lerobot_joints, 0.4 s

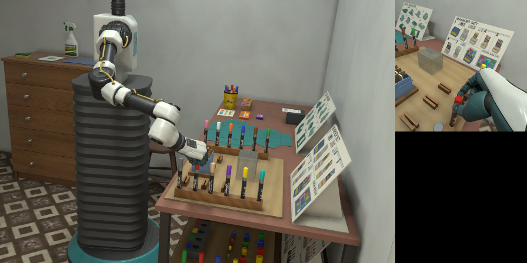R joints 2 66 63 120 -58 -42, 405 -554 162, 11 48 -87, 98 8 18, 4, tips 15 33 125, 16 62 126, 7 43 74, -10 40 66, -21 39 59. Torso joints 455. Base. Camera 411 -1879 731, -1 95 -32, 100 3 7
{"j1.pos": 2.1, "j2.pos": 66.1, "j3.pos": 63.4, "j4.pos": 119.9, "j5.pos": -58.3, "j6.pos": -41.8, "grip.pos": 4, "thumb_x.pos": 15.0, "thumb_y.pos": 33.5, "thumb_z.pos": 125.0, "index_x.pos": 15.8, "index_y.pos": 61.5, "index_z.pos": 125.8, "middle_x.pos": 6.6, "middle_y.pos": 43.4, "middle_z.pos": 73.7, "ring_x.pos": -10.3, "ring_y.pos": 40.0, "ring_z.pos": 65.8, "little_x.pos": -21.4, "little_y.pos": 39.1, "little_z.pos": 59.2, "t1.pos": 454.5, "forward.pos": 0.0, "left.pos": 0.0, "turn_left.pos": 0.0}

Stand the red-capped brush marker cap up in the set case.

{"j1.pos": -3.6, "j2.pos": 73.7, "j3.pos": 69.2, "j4.pos": 127.7, "j5.pos": -55.0, "j6.pos": -39.6, "grip.pos": 0, "thumb_x.pos": 17.0, "thumb_y.pos": 50.5, "thumb_z.pos": 118.2, "index_x.pos": 18.7, "index_y.pos": 44.8, "index_z.pos": 119.1, "middle_x.pos": 6.7, "middle_y.pos": 43.6, "middle_z.pos": 68.4, "ring_x.pos": -10.3, "ring_y.pos": 39.9, "ring_z.pos": 60.7, "little_x.pos": -20.5, "little_y.pos": 39.7, "little_z.pos": 55.4, "t1.pos": 454.6, "forward.pos": 0.0, "left.pos": 0.0, "turn_left.pos": 0.0}
